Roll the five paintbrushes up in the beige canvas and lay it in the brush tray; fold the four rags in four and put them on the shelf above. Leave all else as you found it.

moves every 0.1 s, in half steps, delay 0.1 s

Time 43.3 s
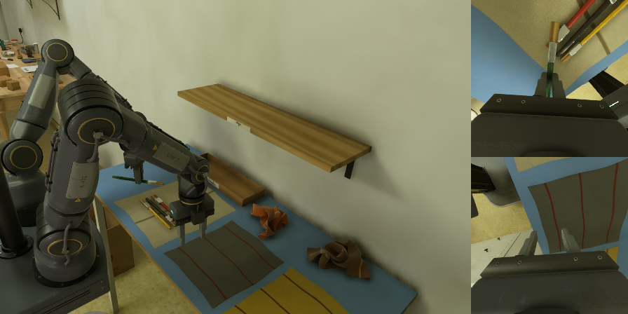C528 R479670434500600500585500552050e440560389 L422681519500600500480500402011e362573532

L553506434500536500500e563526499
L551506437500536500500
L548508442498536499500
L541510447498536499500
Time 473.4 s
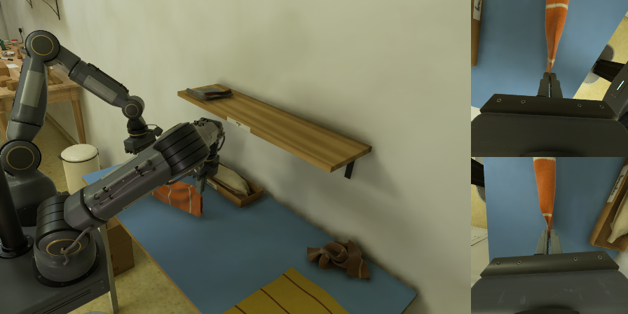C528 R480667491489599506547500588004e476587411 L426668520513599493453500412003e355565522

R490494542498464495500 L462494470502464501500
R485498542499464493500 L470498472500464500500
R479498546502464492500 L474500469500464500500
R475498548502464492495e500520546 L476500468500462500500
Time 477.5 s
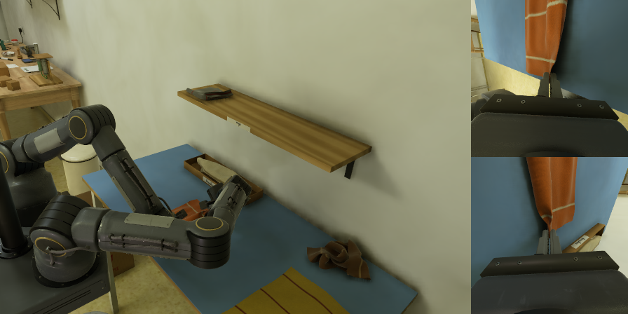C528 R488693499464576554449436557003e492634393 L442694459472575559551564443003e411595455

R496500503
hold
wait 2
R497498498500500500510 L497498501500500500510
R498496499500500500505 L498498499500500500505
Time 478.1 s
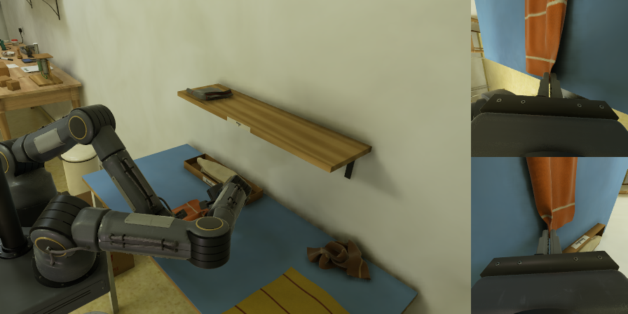C528 R488694500464576554449436557003e492634393 L442694459472575559551564443003e411595455

R498496499500500500508 L498498499500500500509
R498494499 L497496496
R499494497500500500504 L497494496500500500514
R500494496 L499494497
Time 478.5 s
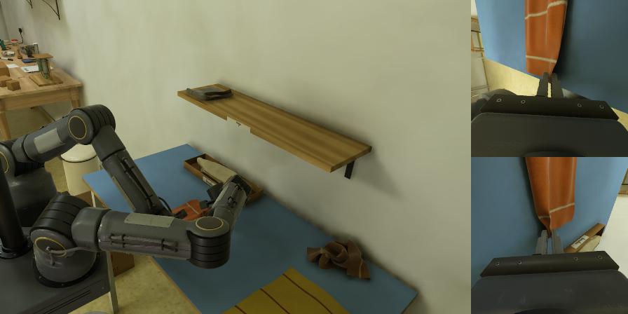C528 R488693499464576554449436557007e492633393 L442693458471575559551564443005e411595455

R504488493500500500510 L502488492500500500511
R508478486 L507480483
R511470481 L509472475
R512466475 L509466475
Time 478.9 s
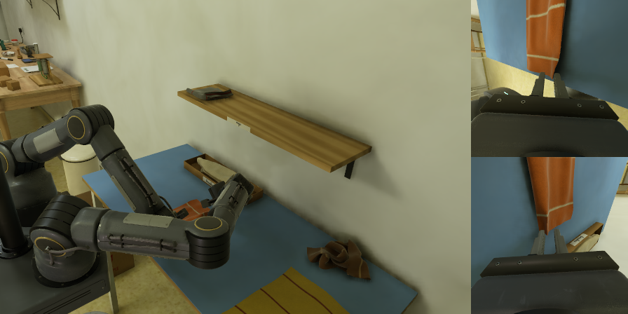C528 R490690497464576554450435557019e492632391 L444690456471575559551564443018e411595454

R510466478496506500505 L503466486497508498506
R506472481487516502500 L496470503491520495500
R501476482482524504504 L487476523486530492504
R498478483480528503500 L478478538484534491500
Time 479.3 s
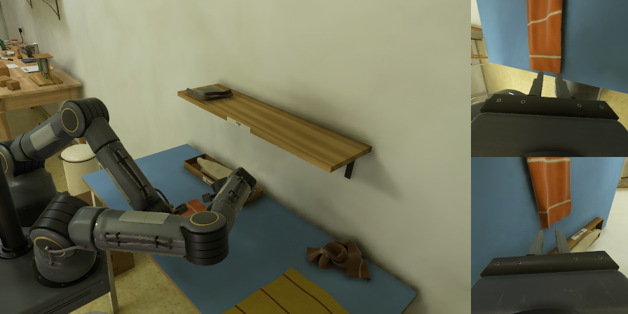C528 R492684493467579552455439565028e491626388 L444684454479578558546561435028e408590455

R498478483481528501504 L474478550484534491504
R496480482481528501500e487450502 L470478557484534491500
R495482481480526503504e486452504 L469480563484534491504
R492484482480526503500e486452508 L470482566485534489500
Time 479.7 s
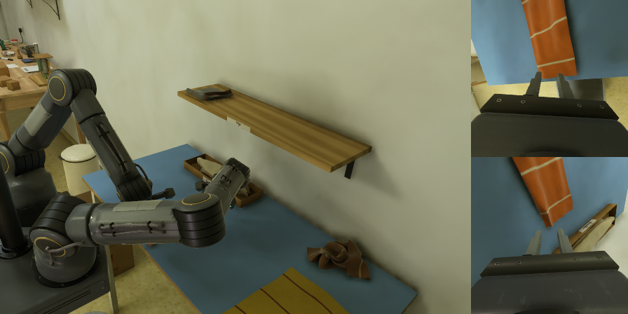C528 R492680489477585547471448580036e488614387 L439680465498586551531549419036e398575466

R489484482480528503504e485452510 L472484567485534489504
R489486482480528503500 L475488561484532491500
R489488482480526503504 L481490554484534491504
R485492485478526502500 L489492544484534491500
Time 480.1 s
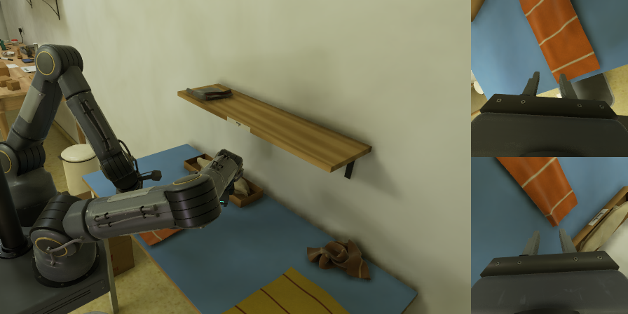C528 R491677485483591538490460591044e485604389 L434677478516591539512538408044e385564481

R483496486482528504500 L499496534485532494500
R483498486487530507500 L505498528487532499500
R483500486491530509505 L510500524489532503504
R480502487490530510500 L512500520489532503500
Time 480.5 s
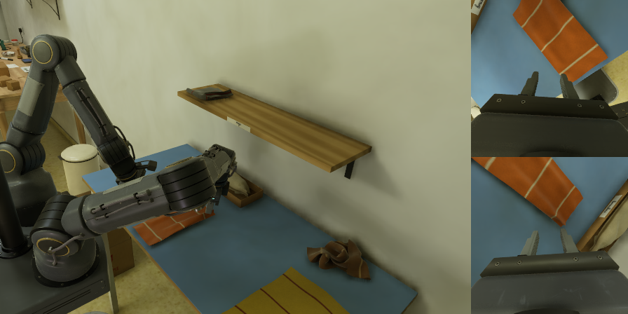C528 R488676482487594530508471595044e481596392 L434677485525593526493529404044e377561493

R477504485490530510500 L512502523488532505500
R477504485491530509500 L512504523488532505500
R475504484491532509504 L513506521488532505505
R472506484490532510500 L514508519489532503500
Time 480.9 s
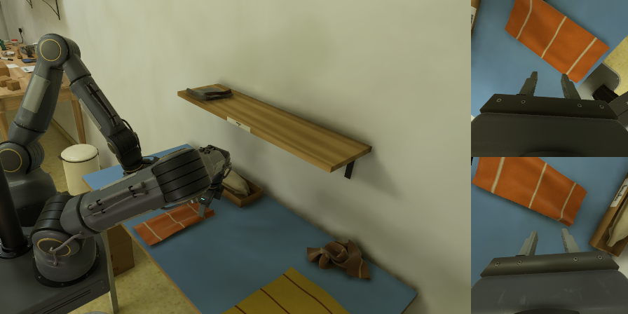C528 R484677479486595527531479593049e479591392 L437677490527596512469520407048e374563505

R472510484490530510503 L515510522489532503500
R472512484491530509500 L515512522488532505500
R469512485491530509500 L518514521488532505504
R468514484491530511500e496494503 L518514521486532504500
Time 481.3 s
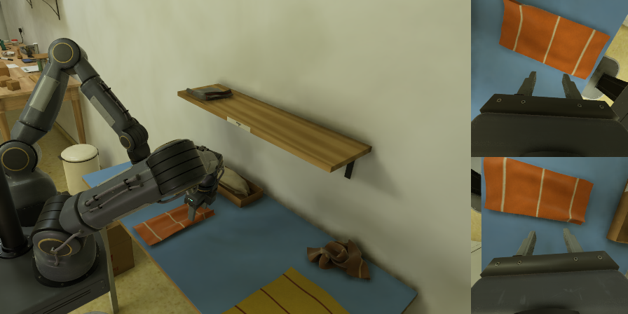C528 R479680476485596523553488584056e476587393 L440680494524597497448511416053e374569519

R467516486492530509504e498498503 L518516521489532503500
R465520485491532509500 L520520521489532503500
R472516489492524507500 L516518516489526503500
R487506495495510504500
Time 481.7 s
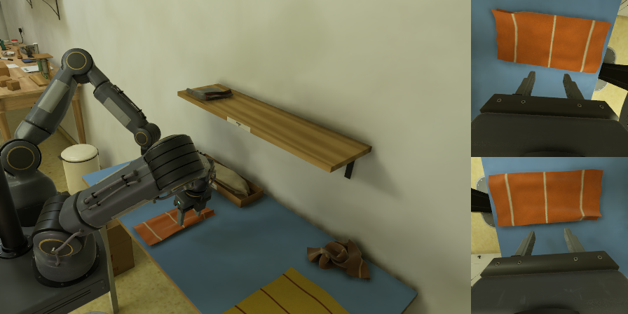C528 R471684472483597520573498568060e475586394 L446684499518597482427501431057e376579532

R495500497499502502500 L500500500500504500503
hold
hold
hold
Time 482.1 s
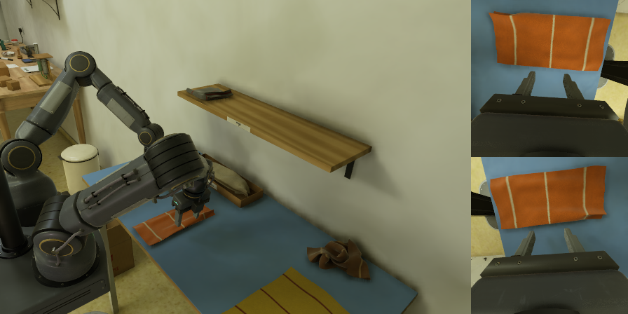C528 R470684472483597519575500566060e475585395 L446685500517597481425500434057e377582535

hold
hold
hold
R488524509 L511524485
R479548520 L522548473
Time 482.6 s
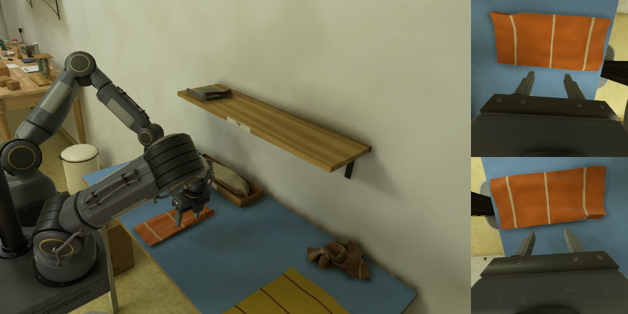C528 R470685472483597519575500566060e475585395 L446685499517597481425500434060e377582534

R477554524498500499500 L526554471502500501500
R482542520499500497503 L521542475
R486528513499500497500 L513528480502500501500
R489516508498500499496 L507518488502498501496
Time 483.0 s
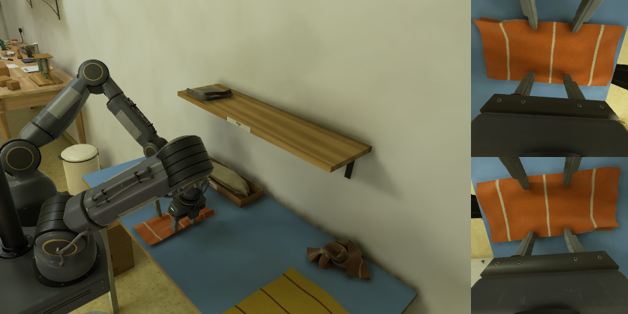C528 R466695477483597519575500567060e479590403 L451696494516597481425500434060e387588532

R495510502500502500500 L503508495498500499500
R497502501503500502490 L498504499497500498490
R498500499503500504490 L497504501497500496500
R498500499503500504490 L497504498497500496490
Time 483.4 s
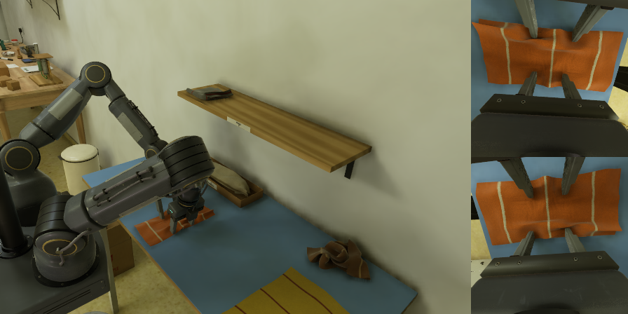C528 R465697477483597520575500566063e480591405 L453697493517597481425500434051e390589531

R498500499503500502490 L496504500497500498490
R498500499503500502490 L497504501497500498496
R498500499503500504490 L497504501497500498500
R498500499503500504490 L496504500497500498493
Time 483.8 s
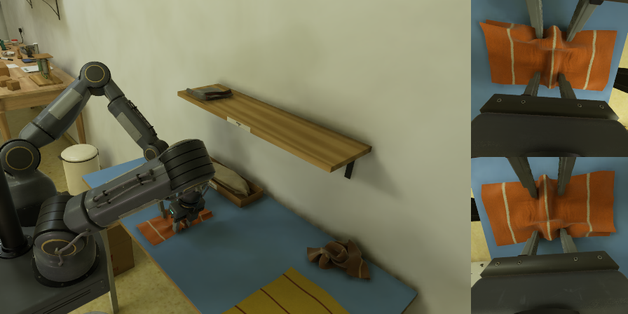C528 R465697477481596522575500566041e480592403 L453696493519596479425500434037e389589532

R498500499503500502500 L496504500497500498500
R498500499503500502490 L496504500497500496494
R498500499503500504490 L496504500497500496500
R498500499503500504496 L497504501497500498493
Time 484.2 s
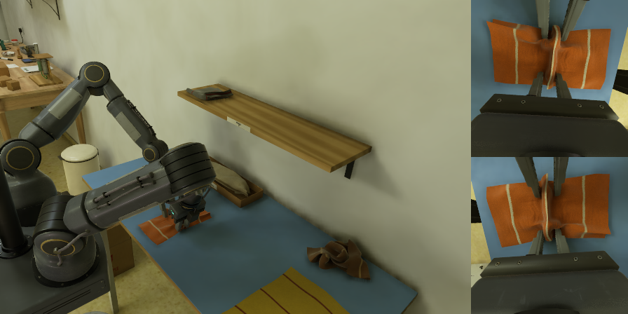C528 R465697477479595524575500566023e481593402 L452696493521595477425501434025e387590534

R498500499503500502500 L497504501497500498500
R498500499505500503490 L496504500495500497494
hold
R498500499503500504493 L496504500497500498493
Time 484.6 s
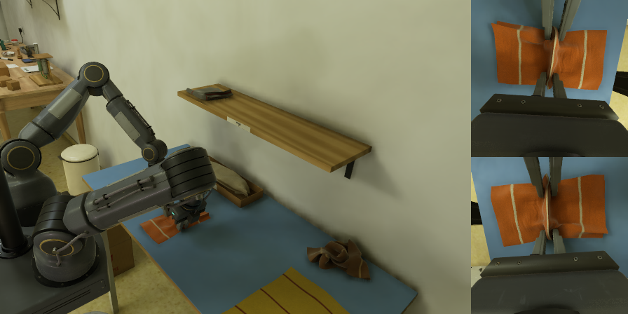C528 R465697477477594526575500566014e481594400 L453696493523594474425500434013e386591535

R498500499503500504493 L496504500497500498493
R500500500503500502495 L496504500497500498500
R498500499503500502500 L496504500497500498500
R498500499503500502500 L496504500497500498500
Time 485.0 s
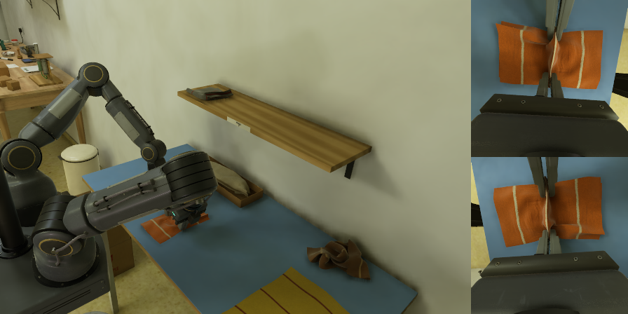C528 R466696477475593528575500566003e482596398 L453696493525593472425500434006e385591537

L496504500498500499490
hold
L497504501500500500500
hold
R498498499 L496502500
R498482499 L496488500
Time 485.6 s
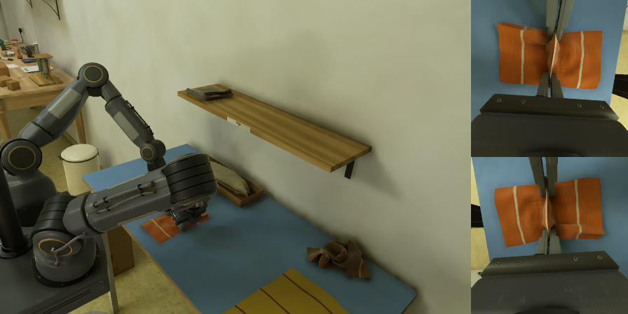C528 R465696477474592529575500566003e482596397 L453696493526592471425500434005e384592538

R500464500 L497470501
R500452500500500500500 L497454501
R500448500 L497446501
R500444500 L499442502
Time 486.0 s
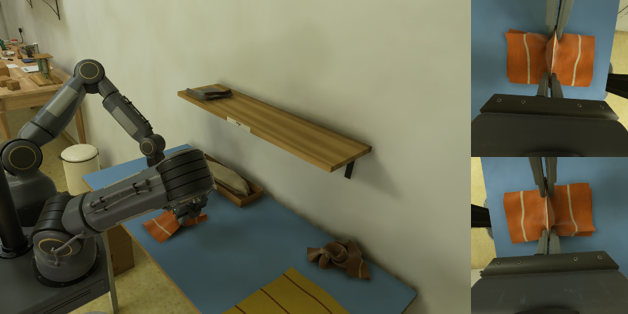C528 R466689477474592529575500566003e480593395 L452689493526592471425500434005e381589538

R500442500 L499442502
R501438503 L501440503
R501438503e482480483 L501438503501500498500
R506432506506500494500 L505432507506500494500
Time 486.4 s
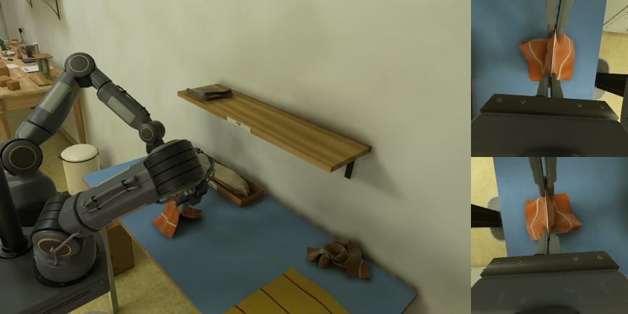C528 R466677478474592529575500566003e476587392 L453677493526592471425500434005e376584537

R510426510510500490500 L510426510510500490500
R515420515512500486500 L515418515512500486500e468468484
R520418518512500486500 L519416520512500486500
R524412523513500485500 L524412523512500486500
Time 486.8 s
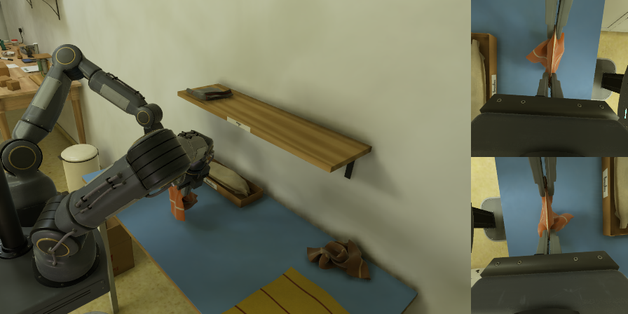C528 R469661480481592536575490566003e469580387 L456661496533592477425511434005e369577533

R524414523512500486500 L523414520513500485500
R523414520513500485500 L520414521514500483500
R520414518516500484500 L519414520514500483500
R520412518516500484500e471482486 L519412520514500483500
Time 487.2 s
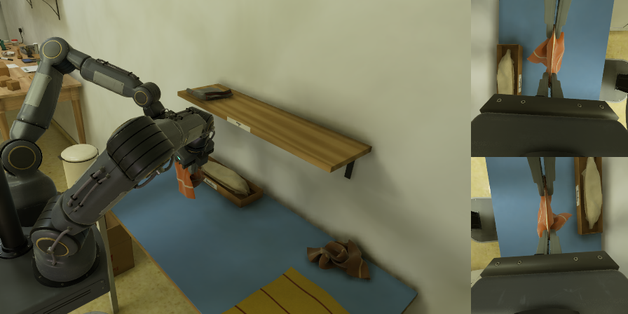C528 R474643485491589544573475564003e461574385 L461643501543589486427525436005e363571529

R520410518516500484500e474484490 L520410518514500483500
R520412518515500481500e474484493 L520412518517500482500
R519412520515500481500e474484497 L519412520517500482500
R520410521517500482500 L520410521515500481500
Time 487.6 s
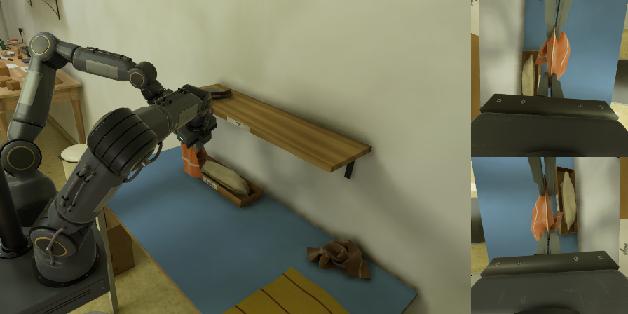C528 R479624489502584554568459561003e455570383 L465624505554584496431541440005e358567525

R520412521516500484500 L520412521514498483500
R522414522514500483500 L522414522514498483500
R524414523515500481500 L524414523517500482500
R526408524518500480500 L525410525518500480500
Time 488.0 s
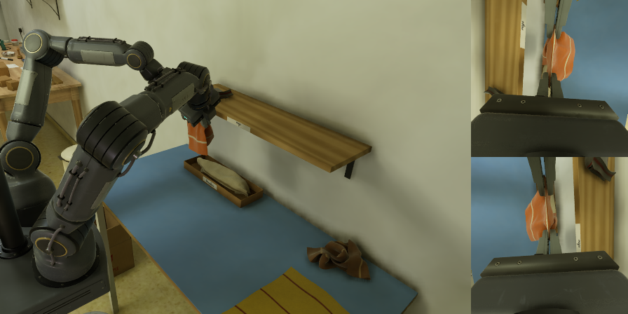C528 R484605494512577563562445555003e451567383 L470606509564577504438555445005e356564521

R529404526518500480500 L526404526519500479500
R530400528519500479500 L530400528519500479500
R532408529519500479500 L532408532519500479500
R534422533522500478500 L536422534520500477500
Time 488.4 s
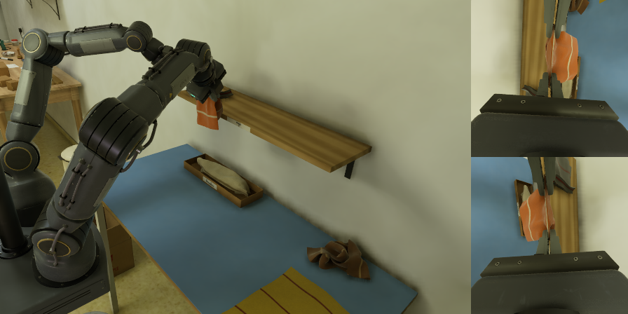C528 R491585499523565572553430547003e451566385 L477585515575565514447571454005e357563519

R538444535519502479500 L536444534519498479500
R543462538517502482500 L540464539515498481500
R545480542511500488500 L544480543510500487500e534518517
R550490546509500491500 L550490546508500491500
